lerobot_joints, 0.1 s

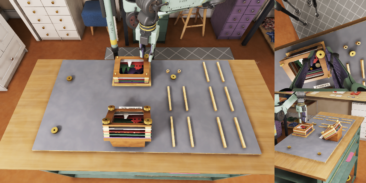R joints -74 107 53 138 51 99 139, 474 -10 957, 0 0 -100, 53 85 0, 32. Torso joints 578. Base. Camera 997 -160 1508, -52 10 -85, 22 98 -2
{"j1.pos": -74.2, "j2.pos": 106.9, "j3.pos": 53.3, "j4.pos": 138.3, "j5.pos": 51.0, "j6.pos": 99.5, "j7.pos": 139.2, "grip.pos": 26, "t1.pos": 578.4, "forward.pos": 0.0, "left.pos": 0.0, "turn_left.pos": 0.0}

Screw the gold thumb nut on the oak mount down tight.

{"j1.pos": -78.9, "j2.pos": 113.0, "j3.pos": 54.6, "j4.pos": 138.2, "j5.pos": 48.6, "j6.pos": 93.8, "j7.pos": 115.5, "grip.pos": 26, "t1.pos": 578.0, "forward.pos": -0.1, "left.pos": 0.0, "turn_left.pos": 0.0}
